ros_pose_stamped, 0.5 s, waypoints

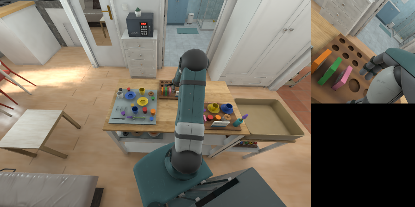R 597 -285 917, 2 -1 -100, 87 -50 2, 57, tips 15 11 124, 21 83 125, 4 83 126. Base. Head -24 53. Camera 8 143 1644, 55 -24 -80, -40 -91 0
pose: {position: {x: 0.5968, y: -0.2847, z: 0.9170}, orientation: {x: 0.866, y: 0.500, z: 0.009, w: 0.009}}
gripper: {position: 0.0567}
thumb: {thumb_x: 0.0152, thumb_y: 0.0110, thumb_z: 0.1244}
index: {index_x: 0.0210, index_y: 0.0826, index_z: 0.1253}
middle: {middle_x: 0.0036, middle_y: 0.0827, middle_z: 0.1255}
base: {forward: 0.0000, left: 0.0000, turn_left: 0.000}
head: {pan: -0.416, tilt: 0.920}

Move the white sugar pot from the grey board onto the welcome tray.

pose: {position: {x: 0.6708, y: -0.0922, z: 0.9076}, orientation: {x: 0.769, y: 0.639, z: 0.010, w: 0.008}}
gripper: {position: 0.0564}
thumb: {thumb_x: 0.0153, thumb_y: 0.0110, thumb_z: 0.1243}
index: {index_x: 0.0209, index_y: 0.0829, index_z: 0.1253}
middle: {middle_x: 0.0037, middle_y: 0.0827, middle_z: 0.1255}
base: {forward: 0.0002, left: 0.0000, turn_left: 0.000}
